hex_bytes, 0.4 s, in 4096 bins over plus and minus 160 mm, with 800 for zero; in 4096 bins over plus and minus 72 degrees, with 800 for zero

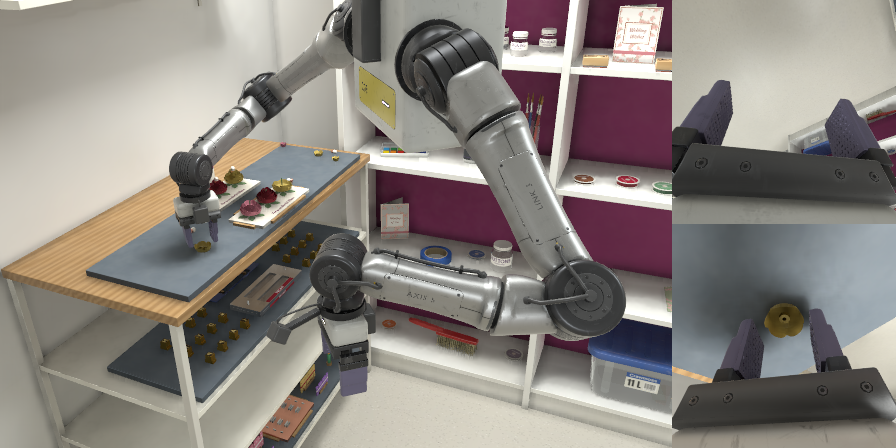R -344 692 1340, 0 100 0, 91 0 41, 48. L -12 630 781, 0 100 0, -27 0 96, 94. Base. Camera 742, -2 45 89, 100 4 0

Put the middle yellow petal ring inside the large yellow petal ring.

7FB8048B18008077F87E4800800800800800800000800800800
